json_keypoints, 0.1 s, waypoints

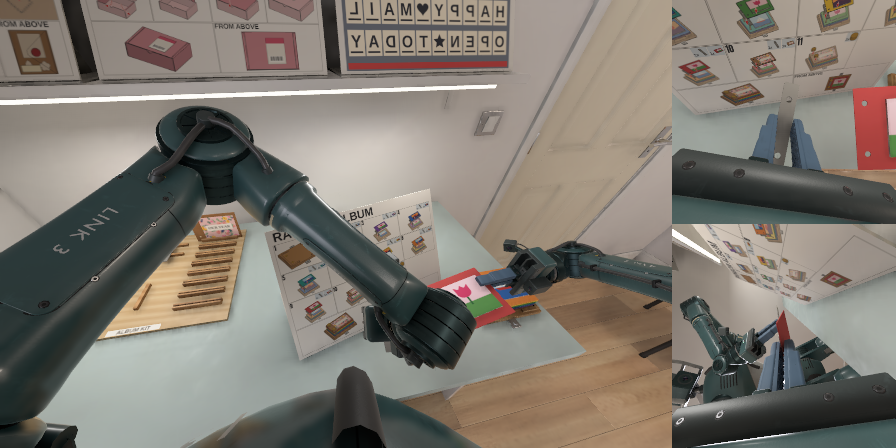R 432 -289 156, -22 96 -15, 12 -13 -98, 3. L 337 -74 149, 49 7 -87, 12 -99 -1, 18. Base. Head 4 39. Camera 114 6 558, 78 5 -63, 7 -100 0
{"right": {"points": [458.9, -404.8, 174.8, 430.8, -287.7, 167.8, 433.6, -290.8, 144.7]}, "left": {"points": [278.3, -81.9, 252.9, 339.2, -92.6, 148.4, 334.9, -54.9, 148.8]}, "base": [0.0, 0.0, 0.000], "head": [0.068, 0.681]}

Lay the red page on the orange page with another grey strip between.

{"right": {"points": [459.1, -404.9, 174.5, 431.2, -288.1, 166.0, 433.6, -290.6, 146.3]}, "left": {"points": [278.2, -81.9, 253.0, 338.6, -87.9, 148.5, 335.3, -59.5, 148.9]}, "base": [8.0, -47.5, 0.022], "head": [0.068, 0.678]}
